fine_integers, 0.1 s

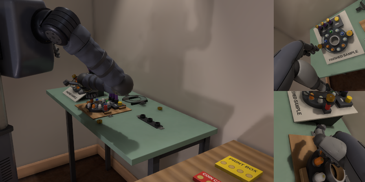R 477 34 28, 15 8 -99, 87 47 17, 0, tips 55 91 68, 20 42 64, 6 39 62, -10 38 58, -24 37 54. L 462 315 273, 0 0 -100, -99 17 -1, 96, tips 15 12 123, 21 -106 124, 4 -106 125, -13 -107 122, -28 -104 102. Base. Camera -576 -919 526, 82 49 -29, 52 -86 1
47747,3406,2782,15615,26131,2185,0,5479,9063,6777,2038,4167,6371,601,3898,6183,-959,3786,5835,-2390,3706,5424,46181,31510,27346,-20226,23999,-63,9600,1511,1200,12309,2107,-10567,12423,401,-10622,12529,-1251,-10689,12155,-2812,-10439,10220,0,0,0

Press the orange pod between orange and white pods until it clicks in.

45778,3273,2970,16816,25299,2110,0,5484,9061,6773,2040,4098,6402,601,3998,6383,-957,3788,5835,-2360,3756,5422,46082,31504,27348,-20221,23993,-72,9600,1511,1200,12309,2107,-10567,12423,401,-10621,12529,-1251,-10689,12155,-2812,-10439,10221,-3,0,0
